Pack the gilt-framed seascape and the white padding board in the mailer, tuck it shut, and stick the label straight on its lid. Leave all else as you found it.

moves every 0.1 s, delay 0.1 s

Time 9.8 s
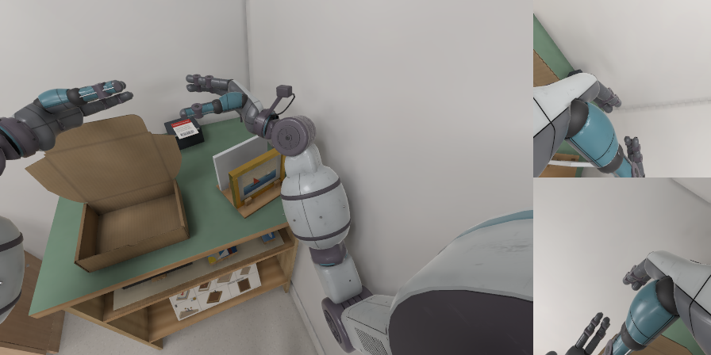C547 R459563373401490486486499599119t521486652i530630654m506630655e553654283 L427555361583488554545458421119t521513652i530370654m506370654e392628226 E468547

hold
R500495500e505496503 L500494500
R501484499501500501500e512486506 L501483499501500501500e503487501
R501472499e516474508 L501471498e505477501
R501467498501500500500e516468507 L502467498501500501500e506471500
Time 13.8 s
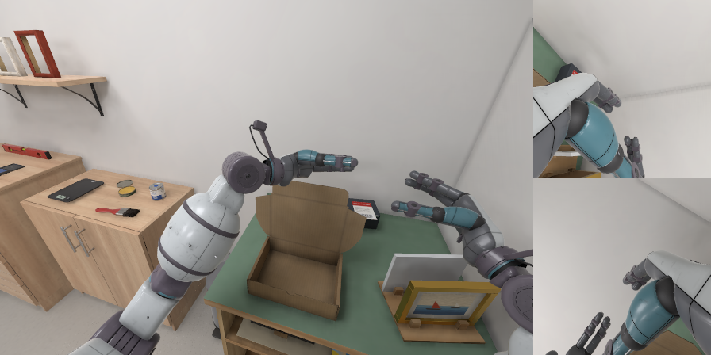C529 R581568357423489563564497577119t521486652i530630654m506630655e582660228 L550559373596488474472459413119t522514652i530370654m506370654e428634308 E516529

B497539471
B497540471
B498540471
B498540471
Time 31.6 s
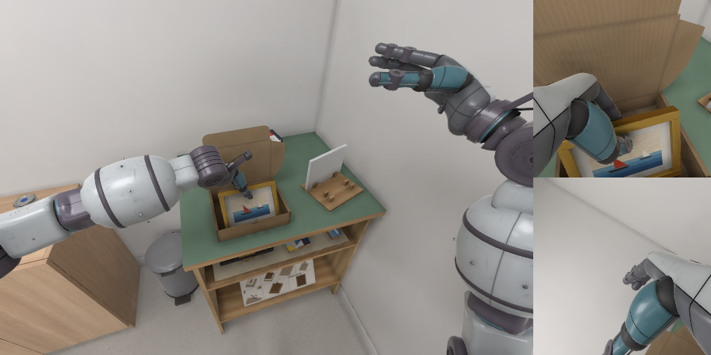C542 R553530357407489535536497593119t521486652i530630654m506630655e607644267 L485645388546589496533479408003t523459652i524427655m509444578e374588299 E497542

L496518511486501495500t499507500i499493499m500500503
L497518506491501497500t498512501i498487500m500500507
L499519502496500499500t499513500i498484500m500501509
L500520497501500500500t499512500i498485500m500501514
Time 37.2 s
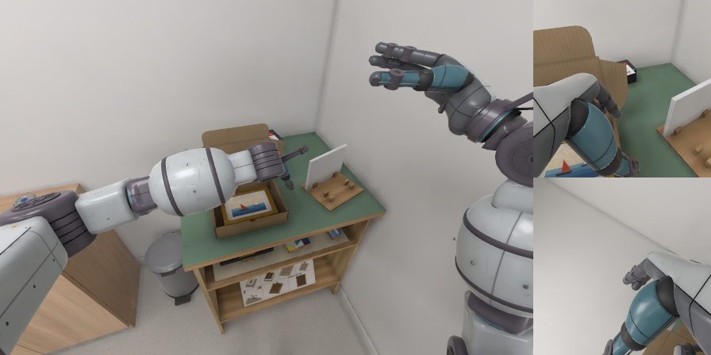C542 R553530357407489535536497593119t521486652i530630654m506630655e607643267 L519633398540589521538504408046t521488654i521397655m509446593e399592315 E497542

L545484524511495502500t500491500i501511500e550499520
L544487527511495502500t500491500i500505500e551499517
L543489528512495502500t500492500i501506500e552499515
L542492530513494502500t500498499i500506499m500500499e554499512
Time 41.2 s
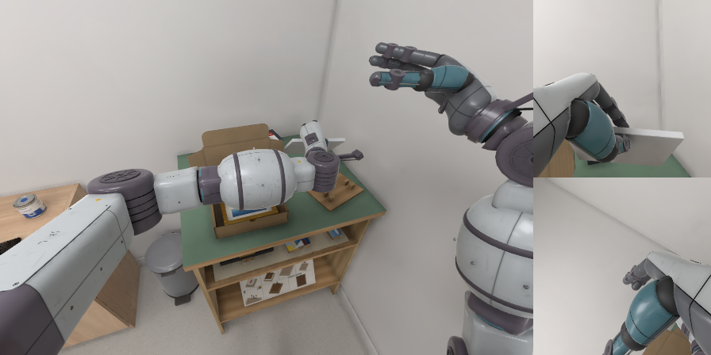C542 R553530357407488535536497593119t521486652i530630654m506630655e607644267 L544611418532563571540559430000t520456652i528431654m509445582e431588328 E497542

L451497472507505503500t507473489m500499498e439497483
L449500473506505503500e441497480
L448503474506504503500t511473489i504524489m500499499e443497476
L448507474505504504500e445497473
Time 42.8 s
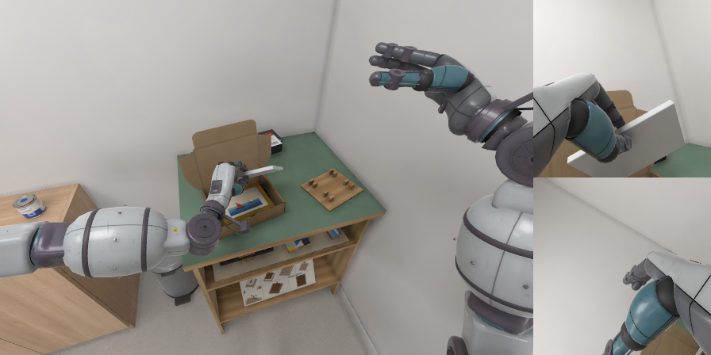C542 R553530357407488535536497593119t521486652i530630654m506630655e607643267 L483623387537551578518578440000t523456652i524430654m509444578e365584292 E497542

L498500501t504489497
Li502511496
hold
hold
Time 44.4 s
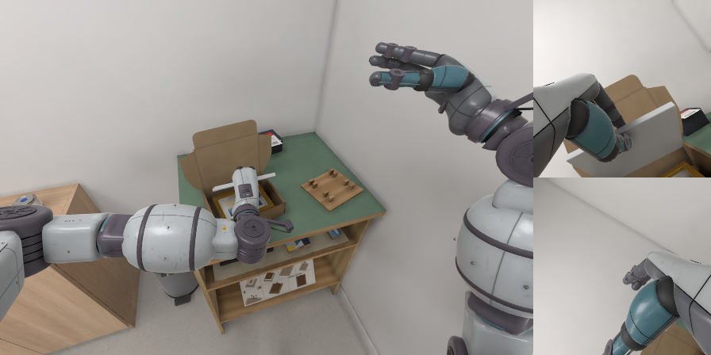C542 R553530357407488535536497593119t521486652i530630654m506630655e607643267 L486627383484563576517578439000t522455653i524430654m509444579e386592307 E497542

Lt504477491i504523490
Lt504483495i503516494m500500499
Lt503490497i502510496
hold
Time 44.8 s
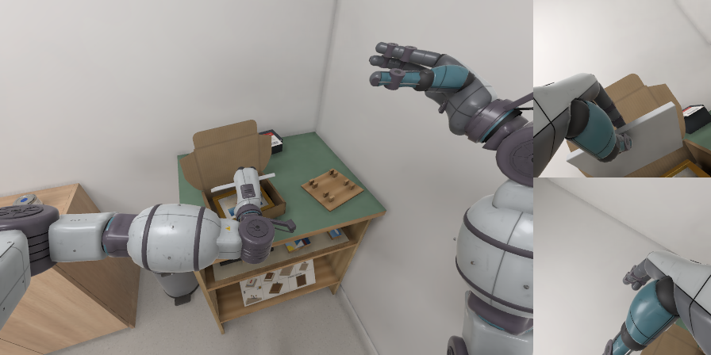C542 R553530357407489535536497593119t521486652i530630654m506630655e607643267 L485627383482563576517578440000t522456653i524429654m509444578e388592308 E497542

L502500500i502510497
L502500500i501511497
hold
Li501513496m500500501
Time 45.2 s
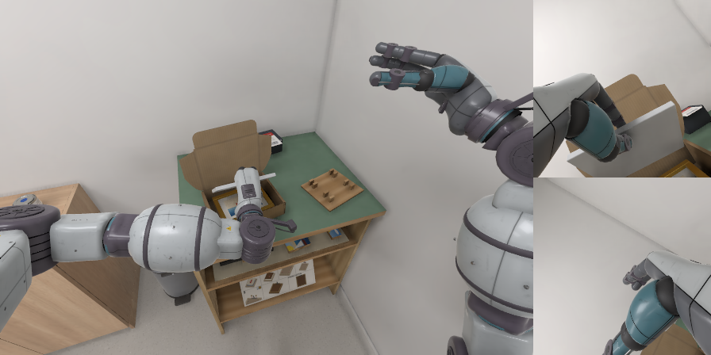C542 R553530357407488535536497593119t521486652i530630654m506630655e607643267 L486627383482563576517578440000t523456653i524429655m509444578e388593308 E497542

hold
hold
L497507505500499499500t502489497i502511496
L494515510501497498500e503506498
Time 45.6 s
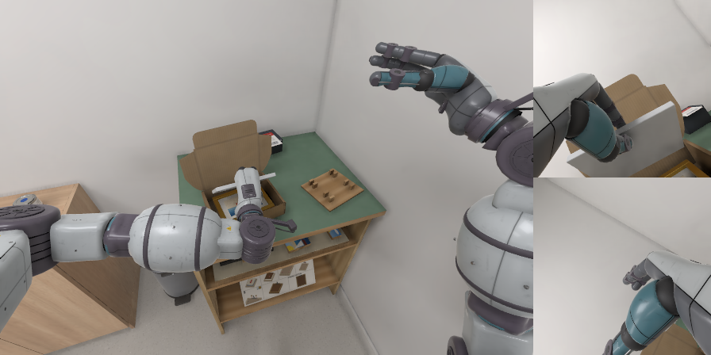C542 R553530357407488535536497593119t521486652i530630654m506630655e607643267 L486627383482563576517578440000t523457653i524429655m509444579e388593308 E497542

L493520511502497498500e504508498
L494518511502497499500t502489497i501509497e504507498
L494518509e502507498
L495515507e501505498
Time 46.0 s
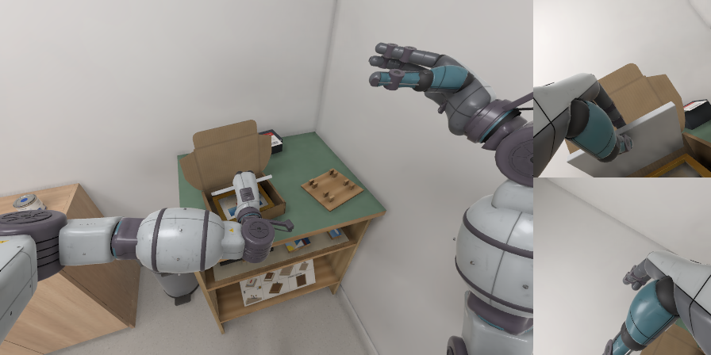C542 R553530357407489535536497593119t521486652i530630654m506630655e607644267 L483635388480562576522578442000t523457653i524430654m509444579e390596308 E497542

L496515506500500499500e501505498
L497513506
L499509504
hold
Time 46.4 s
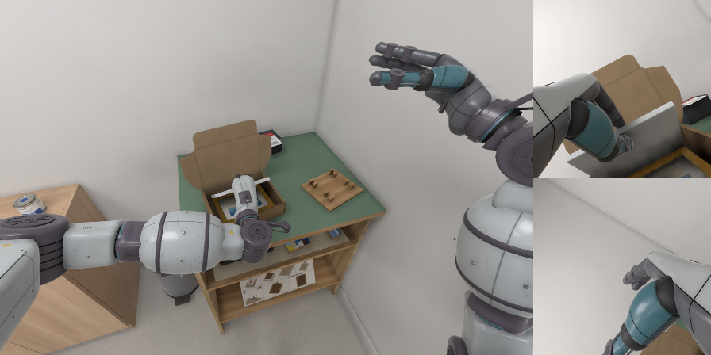C542 R553530357407488535536497593119t521486652i530630654m506630655e607643267 L482641390480562576523578442000t523457653i524429655m509444579e391598307 E497542

hold
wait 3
L499500499
hold
L499500500
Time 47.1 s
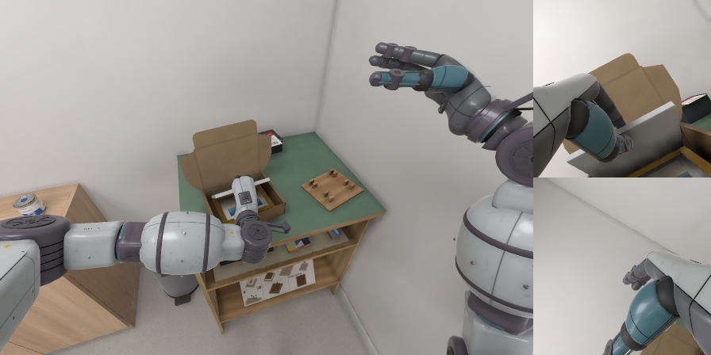C542 R553530357407488535536497593119t521486652i530630654m506630655e607644267 L481641390481562576523578442000t523457653i524429655m509444579e390598306 E497542

hold
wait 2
L503507494506500504500t501495499i501505499
L506514489511500505500t499500500i500501500
L509520492505503498500t500501500i500499500e507513497
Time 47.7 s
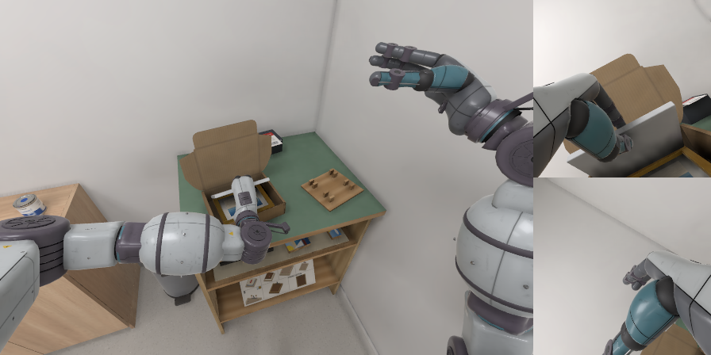C542 R553530357407489535536497593119t521486652i530630654m506630655e607644267 L482643389479557579520582446000t523457653i524429655m509444579e393601306 E497542

L508517501496505489500e497505495
L503515505490505485500t501500500i500499500e489500492
L499516503488505485500t501501500i500499500e484498490
L496512503487505486500t500505500i499495500m500500501e482495491
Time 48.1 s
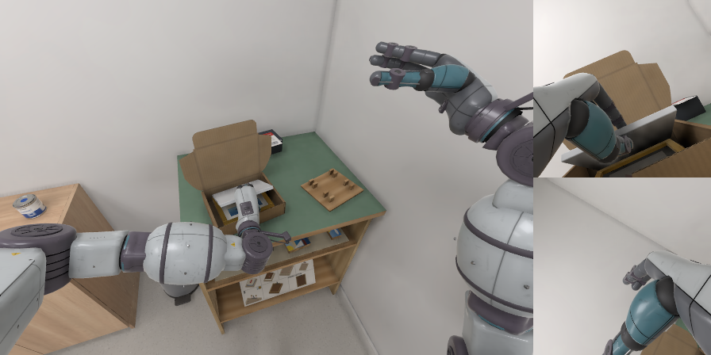C542 R553530357407488535536497593119t521486652i530630654m506630655e607643267 L485650389492564576528575440003t522459653i524427655m509444579e390602303 E497542

L495509505486504486500t499509499i498489499m500499504e481492492
L496507506484503487500t499513499i498484499m500501508e483491493
L496505506484502487500t499515499i498486499m500504508e485489495
L497504504484502488500t500511500i499489500m500502508
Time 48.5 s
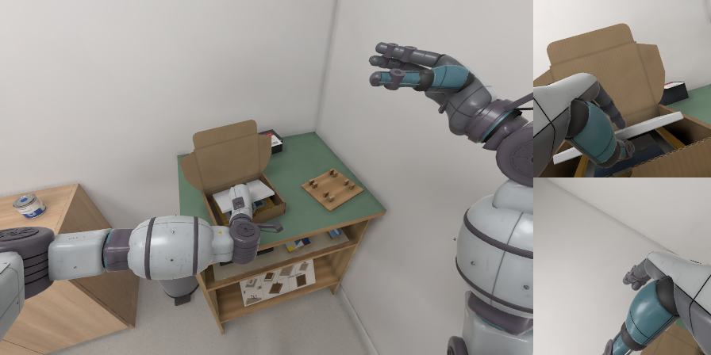C542 R553530357407488535536497593119t521486652i530630654m506630655e607643267 L484655390507577564537557427016t522467653i523418654m509444583e384600301 E497542

L497505502483501489500t500509501i499491501m500500506
L497503502483501489500t500509501i499490501m500499505
L497499504484501489500t500510500i500490500e488485499
L497486503488502491500t500511500i500489500e488481501
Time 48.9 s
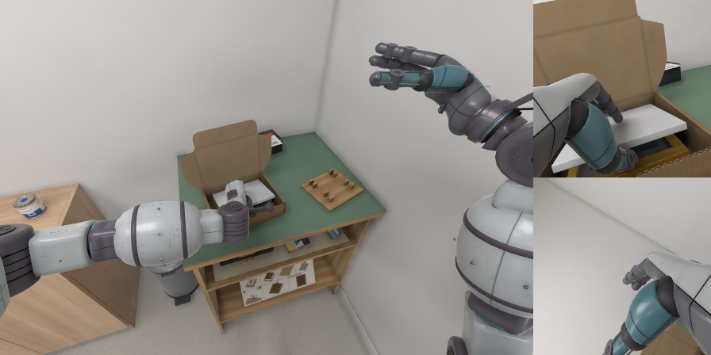C542 R553530357407488535536497593119t521486652i530630654m506630655e607644267 L484657390522587544544532416036t521481653i521404655m509446591e380596299 E497542

L499471501494501494500t500509500i500491500e489480502
L501460496502501500500e492484503
L504457493507500504500e496488504
L504473494506500504500e499494503
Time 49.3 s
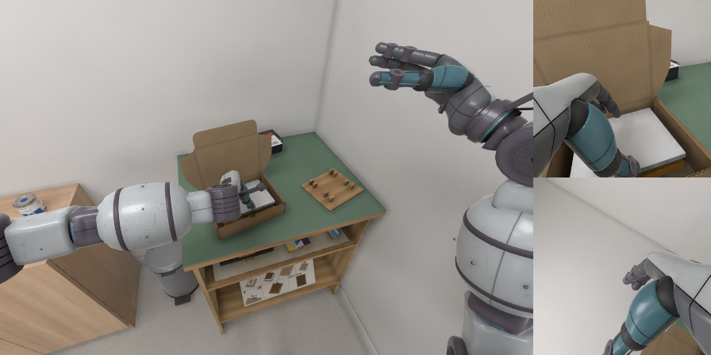C542 R553530357407488535536497593119t521486652i530630654m506630655e607643267 L483647390530588536545521413053t521492653i521392655m509446593e375589300 E497542

L502489498
L500500500t500499500
hold
hold
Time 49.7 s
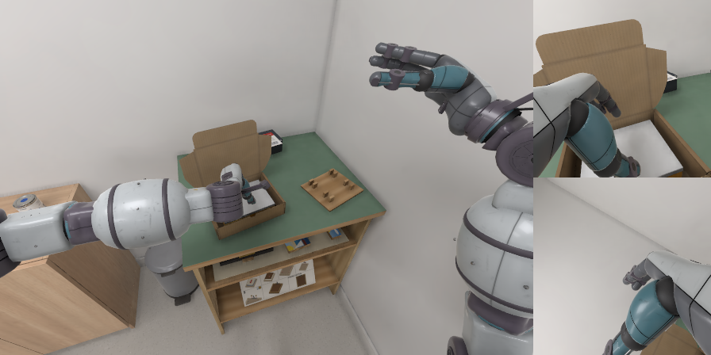C542 R553530357407488535536497593119t521486652i530630654m506630655e607644267 L484640389527587541544527414054t521493653i521392655m509446593e375587301 E497542

hold
L501500499
L502501497 B503498502
L503501494500501500500 B506497505
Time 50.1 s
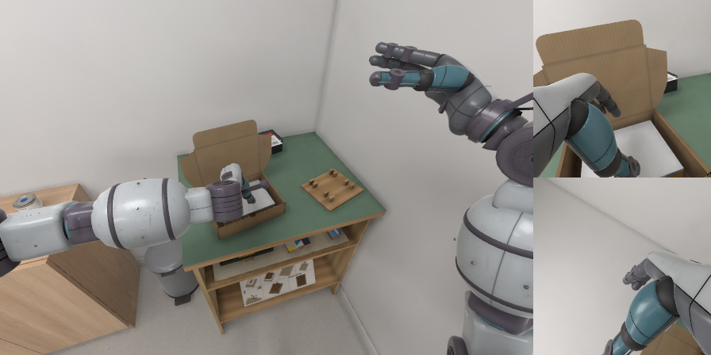C542 R553530357407488535536497593119t521486652i530630654m506630655e607643268 L484640389527587541544527414053t521492653i521392655m509446593e375588301 E497542

L504501493500502500500 B509496507
L504501492500502500500 B511495508
L504501490500502500500 B512494509
L505500489500502500500 B513493510
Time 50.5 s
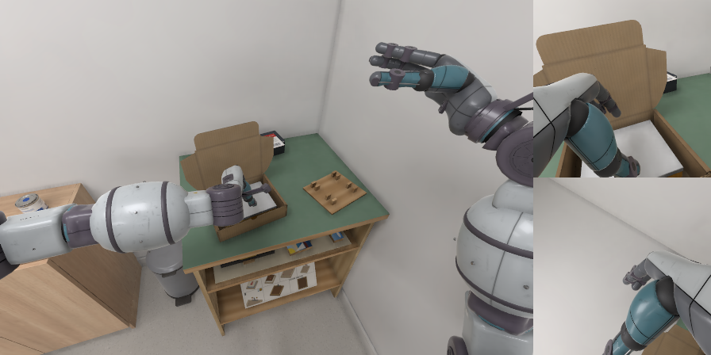C542 R553530357407489535536497593119t521486652i530630654m506630655e607643268 L486640385527587541542527413053t521492653i521392655m509446593e375588300 E497542

L505500489e499499499 B512493510
L504500490500501500500e499498499 B511494509
L503500492500502500500e498499499 B509496507
L501501494 B506498504
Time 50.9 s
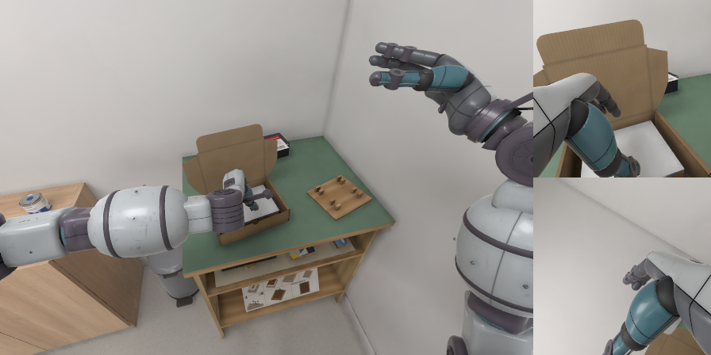C542 R553530357407488535536497593119t521486652i530630654m506630655e607644267 L487640381528587540540527413053t521492653i521392655m509446593e374588299 E497542

hold
L500498499
hold
hold
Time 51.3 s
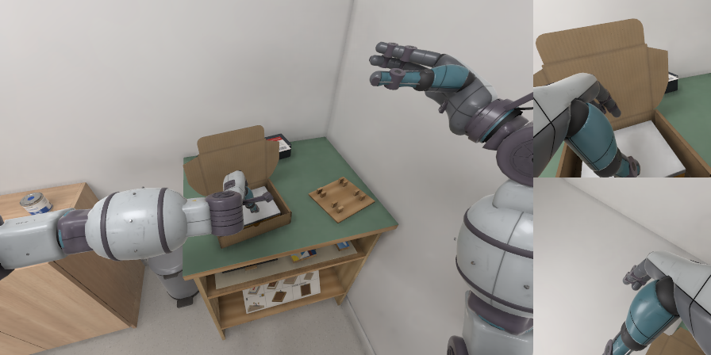C542 R553530357407489535536497593119t521486652i530630654m506630655e607643267 L488640379529587540539527412053t521492653i521392655m509446593e374588299 E497542

hold
hold
hold
hold
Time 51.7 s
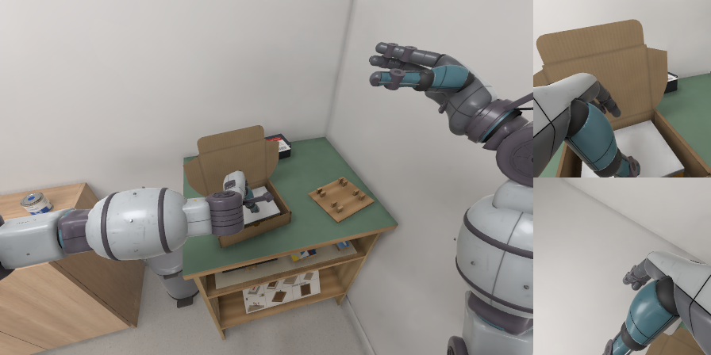C542 R553530357407488535536497593119t521486652i530630654m506630655e607643267 L488640380529587540539527412053t521492653i521392655m509446593e374588299 E497542

hold
hold
hold
Li500499500
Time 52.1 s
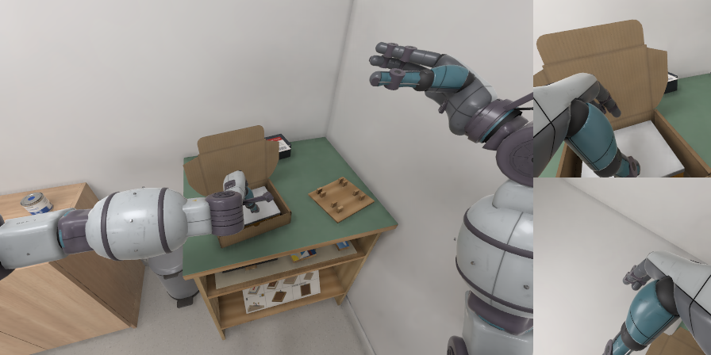C542 R553530357407488535536497593119t521486652i530630654m506630655e607643267 L488640380529587540539527412053t521492653i521392655m509446593e374588299 E497542

Lt500504500i502495500m499499509
Lt500511500i504487500m498487536
Lt500518500i507483500m497454557
Lt500517499i507484499m498428550
Lt500511498m499436526
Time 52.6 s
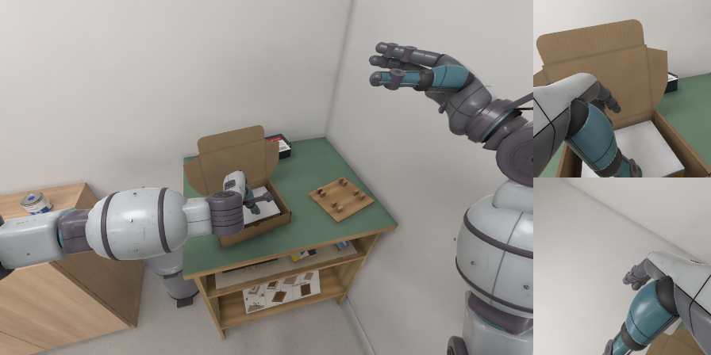C542 R553530357407488535536497593119t521486652i530630654m506630655e607643267 L488640380529587540539527412075t521503654i525379655m507435629e374588299 E497542

Lm500469504
Lm500488499
Lm500495500
hold
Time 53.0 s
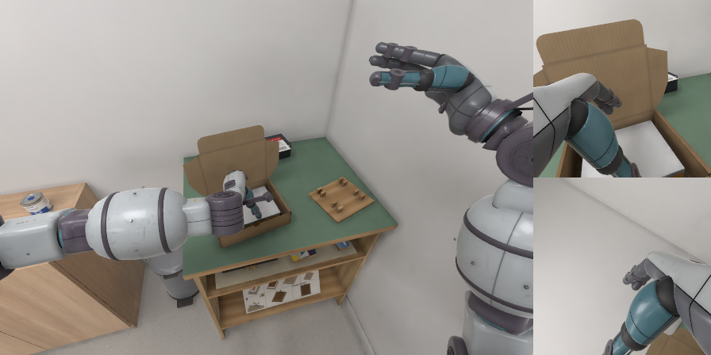C542 R553530357407488535536497593119t521486652i530630654m506630655e607643267 L488640380529587540539527412119t521513652i530373654m506375654e374588299 E497542

hold
hold
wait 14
R489511515501495494500t500502501i500499501m500498500 L492497498505504505500t500494501i500501500m500502499
R477522531502491489500t500505501i500495501m500495500 L484495497509508509500t500490501i500504500m500505499
